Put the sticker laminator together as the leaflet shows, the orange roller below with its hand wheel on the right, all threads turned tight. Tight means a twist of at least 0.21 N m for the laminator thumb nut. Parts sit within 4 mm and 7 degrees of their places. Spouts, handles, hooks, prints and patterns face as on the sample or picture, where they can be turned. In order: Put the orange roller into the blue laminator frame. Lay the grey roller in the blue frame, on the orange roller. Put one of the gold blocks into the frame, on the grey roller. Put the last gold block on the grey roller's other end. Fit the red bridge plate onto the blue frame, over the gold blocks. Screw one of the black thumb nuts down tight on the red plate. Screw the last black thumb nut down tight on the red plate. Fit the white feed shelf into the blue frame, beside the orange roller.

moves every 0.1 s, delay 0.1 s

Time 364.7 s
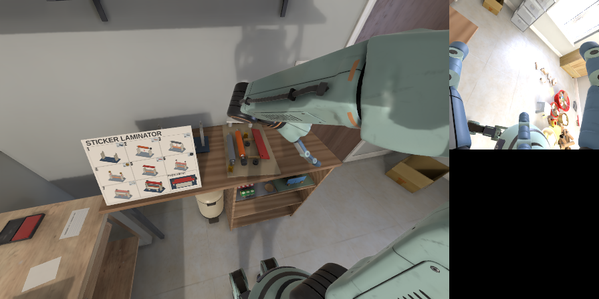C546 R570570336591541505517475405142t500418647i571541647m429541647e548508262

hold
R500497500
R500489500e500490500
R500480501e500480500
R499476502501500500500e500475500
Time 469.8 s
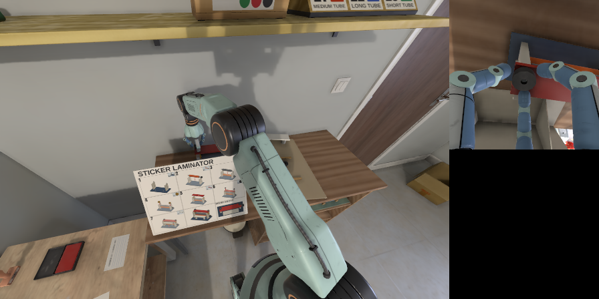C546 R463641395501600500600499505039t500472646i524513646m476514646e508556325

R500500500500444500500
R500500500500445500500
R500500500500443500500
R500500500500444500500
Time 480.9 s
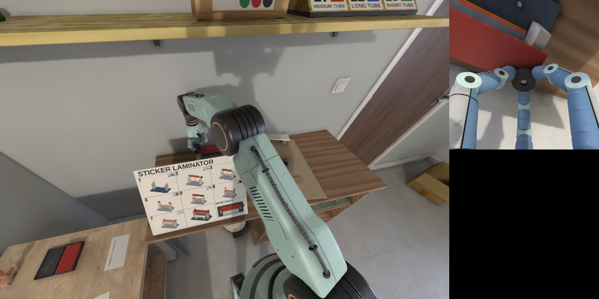C546 R463641395501600499400501499025t500480645i518510645m482511645e508556325

R499500500500551500500i488494494m513491493
R500500499500553500500t500512495i485493493m515490492
R500500499500553500500t500514494i483492491m517489490
R499500500500553500500t500515493i481491490m519488489
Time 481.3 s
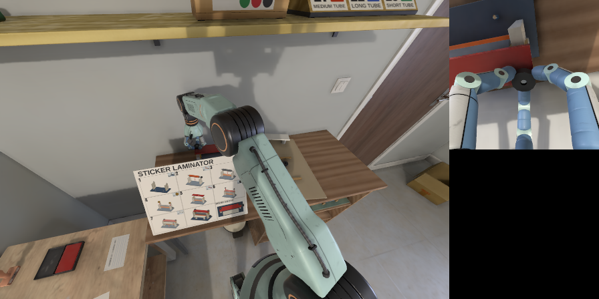C546 R463641395501600499427502569025t500480645i518510645m482511645e508557325

R499499500500552500500
R499499500500554500500
R499500500500553500500m519487488
R499500500500553499500
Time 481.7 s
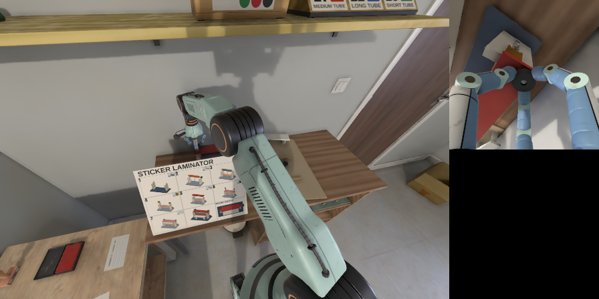C546 R463641395501600498498502600024t500480645i517509645m482511645e508557325

R499499499500553499500
R499499499501553500500
R499500500501554500500
R499499500500549500500
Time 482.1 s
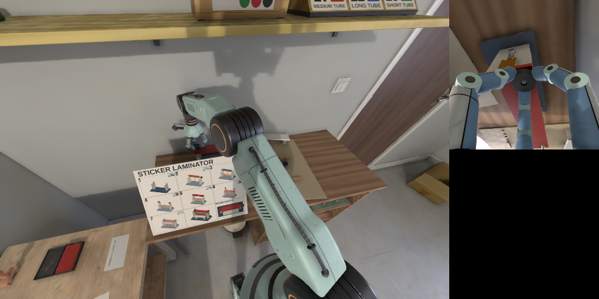C546 R463641395501600498570501571024t500480645i518509645m482511645e508557325

R499499500500531500500i480493489m518485488
R499500500500512500500
Ri478496489m516482489
hold
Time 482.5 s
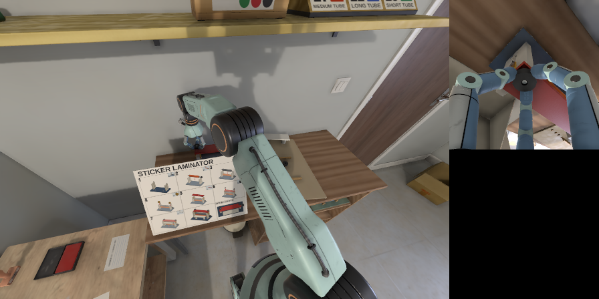C546 R463641396501600498592500540024t500481645i519508645m484513645e508558325

R499499500500504500500
R499499500500523500500i477497489m515481489
R499499500500539500500
R499499500500530500500
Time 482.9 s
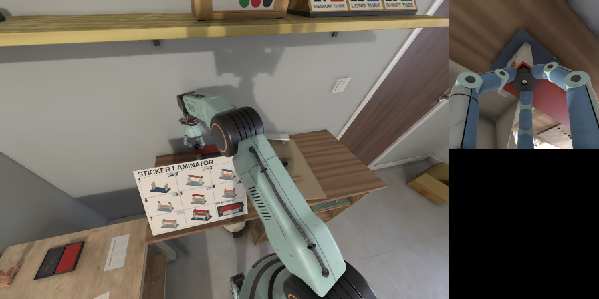C546 R463641395500600498598500519024t500481645i519508645m484513645e508557325

R499499500501512500500i476498488m514479488
hold
Ri474499488m512477488
Rt500510495i481495491m512485491
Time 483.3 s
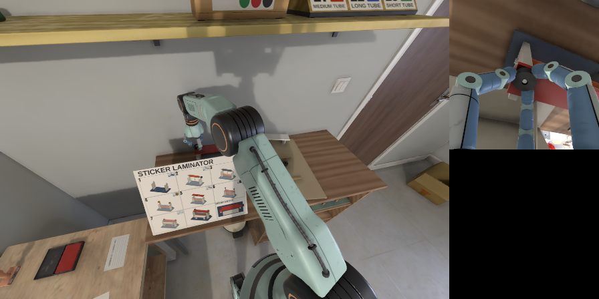C546 R463641395500600498600500501024t500481645i520508645m486514645e508557325

Rt500503499i493500498m504494498
Rt500499500i501500500m499500500
Rt500497500i502502500m497501500
Rt500495500i503503500m495501500
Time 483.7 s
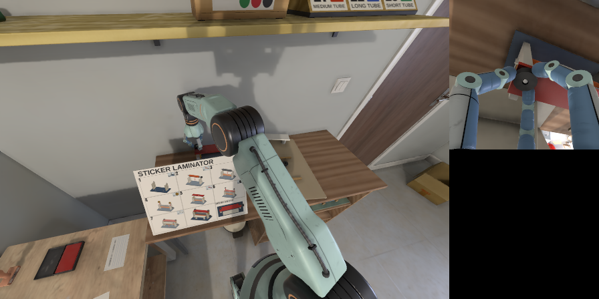C546 R462641396500600498600500501029t500479645i522508645m484517645e508557325

hold
Ri501501500
Rt500498500i500501500m498500500
Rt500497501i500502501m496499501
Rt500497501i501503501m496498501
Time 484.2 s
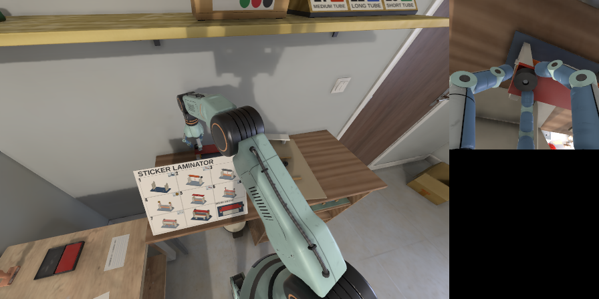C546 R462641396500600498600500500036t500474646i524511646m480517645e508557325

Rt500497501i501503501m496498501
hold
Rm498500500
Ri500501500m499500500
R500494500
R501487501500499500500
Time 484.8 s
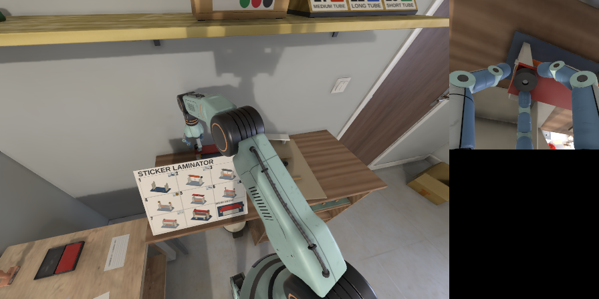C546 R462641395500600498600500500041t500471646i525514646m476515646e508557325

R504480503500494500500
R509478505500486500500
R518484508501477501500
R526492512502471501500
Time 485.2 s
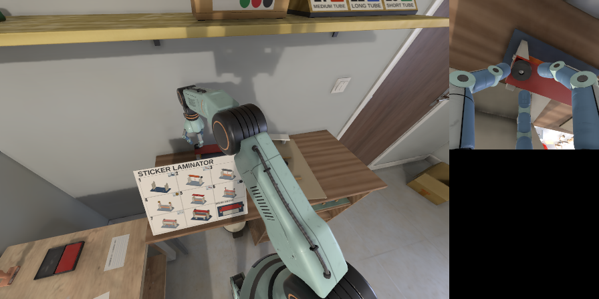C546 R465633397500600499599500515041t500471646i525514646m476515646e511553325

R529498513502466500500
R527501512502464500500
R526502510502462500500
R525501510503462499500
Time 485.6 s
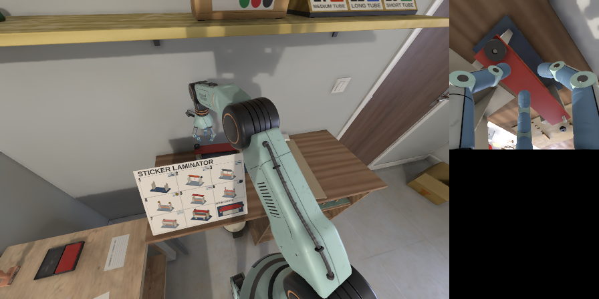C546 R477632403498600501578500562041t500471646i525514646m476515646e518550326

R525501509503462499500
R524502507503462499500
R524501507503463498500
R524500507503462498500
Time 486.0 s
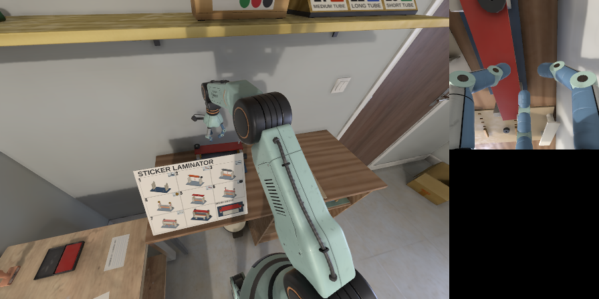C546 R488632407497600505532496595041t500471646i525514646m476515646e523547325

R524501506503463497500
R524501505503462497500
R524500505503463497500
R525500505503462496500
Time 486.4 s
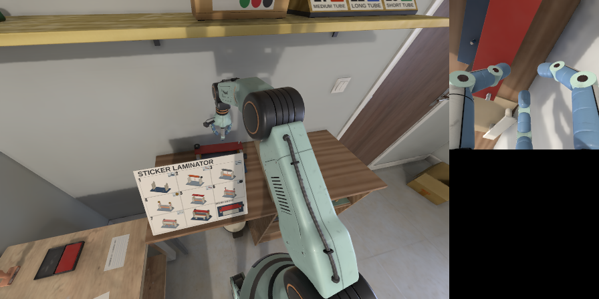C546 R498633409497600508475492597041t500471646i525514646m476515646e528544325

R526500504503462496500
R527500504502462496500
R529499503502462495500
R530500502502462495500
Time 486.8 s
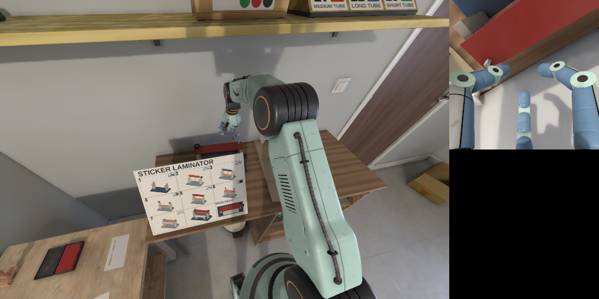C546 R510633412497599510427491568041t500471646i525514646m476515646e534542325

R530500502502463495500
R532500501502463494500
R535500500502463494500
R537501499501462494500
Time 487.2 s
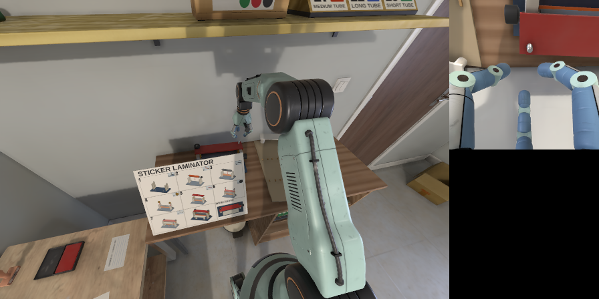C546 R524633412498599512402496517041t500471646i525514646m476515646e540539324

R541502497501463493500
R545504495500463493500
R549506492499464494500
R553509489498466494500
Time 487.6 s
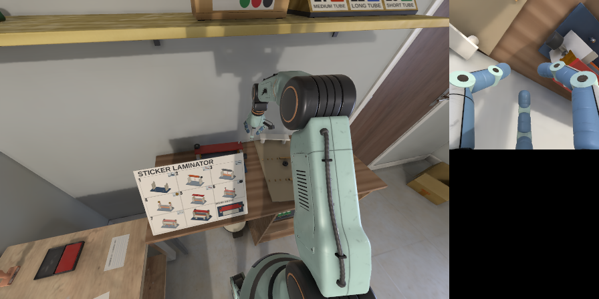C546 R543634411500599512408504462041t500471646i525514646m476515646e548537323

R555512486497471495500
R555516483496475496500
R551520482495481497500
R548525480495485498500
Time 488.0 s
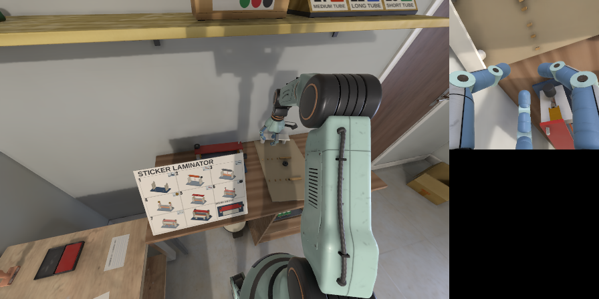C546 R567640404501600508432506427041t500471646i525514646m476515646e558537323

R545532479495488499500
R539535480496492500500
R530538483496495500500
R521537488497497500500
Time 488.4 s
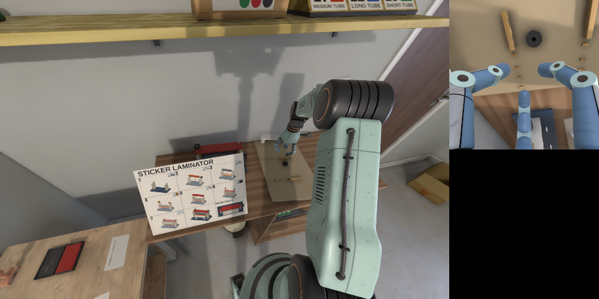C546 R585654396500600501444501417041t500471646i525514646m476515646e567543326

R511529493498498500500
R504518498
R501509499
hold
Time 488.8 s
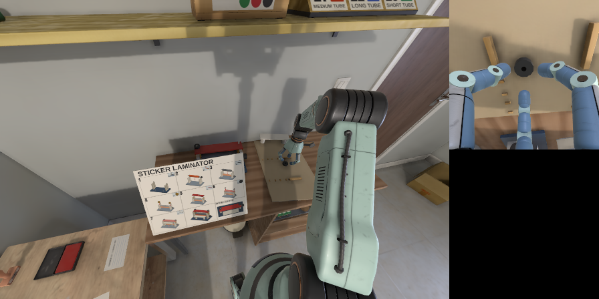C546 R590665393500600498446499416041t500471646i525514646m476515646e570547329

hold
hold
R499503501500498500500
R499508501500497500500
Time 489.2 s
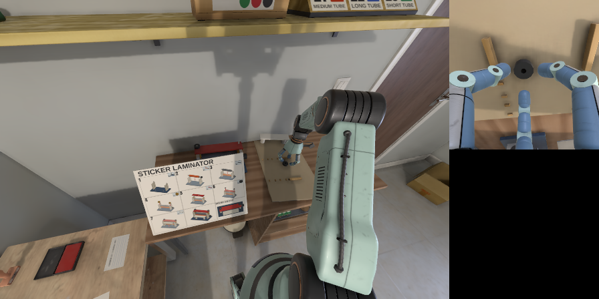C546 R590666393500600499447499415041t500471646i525514646m476515646e570548329

R499513500500497500500
R499515500
R499514500
R500509500
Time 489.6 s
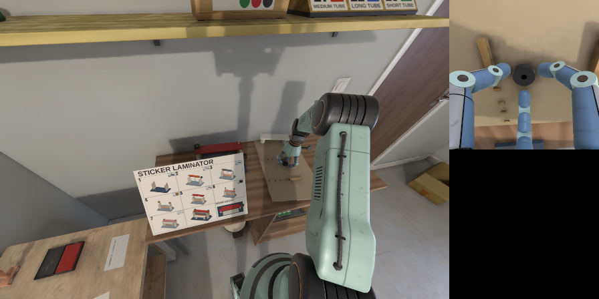C546 R589672393500600499449499414041t500471646i525514646m476515646e570551331

R500505500
hold
R500500500
hold
Rt500506500i495497500m504497500
Rt500512500i490494500m510494500
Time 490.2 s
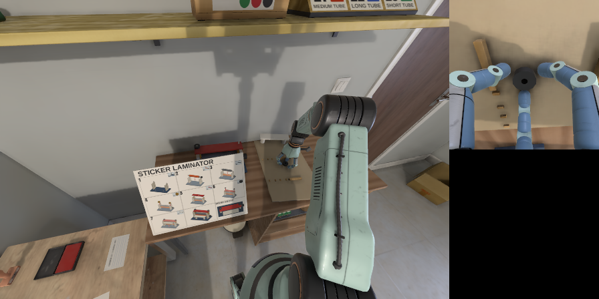C546 R589673393500600499449499414039t500472647i524514646m476514646e570552331

Rt500512500i490494500
Rt500502499i498499499m502499499
Rt500506496i491495495m509495495
Rt500512493i483490490m517490490
Rt500516492i479488488m520488488
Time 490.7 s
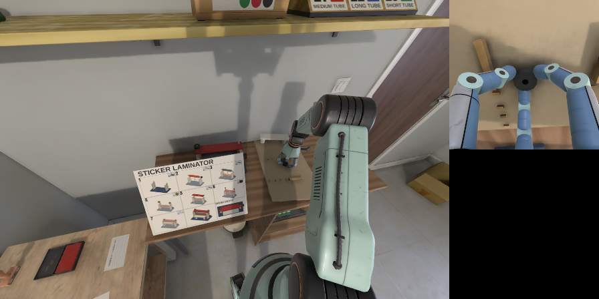C546 R589673393500600499449499414026t500480646i519511646m481511646e570552331

hold
hold
R500494500m519489489
R500487501
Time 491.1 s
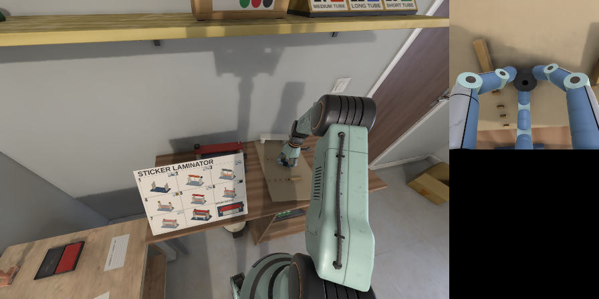C546 R589672393500600499449499414024t500481645i518510646m482510645e570551331

R497478508502499500500
R493470517503497500500
R486466528504495499500
R480467536505494499500
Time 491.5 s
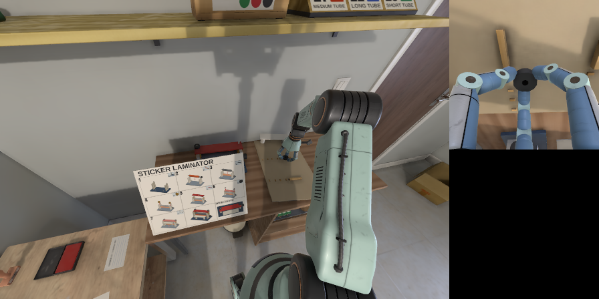C546 R586660401501600503453503412024t500481645i518510646m482510645e567547329

R475468538505493499500
R471469537505492499500
R466470533505491499500
R462470530504490499500
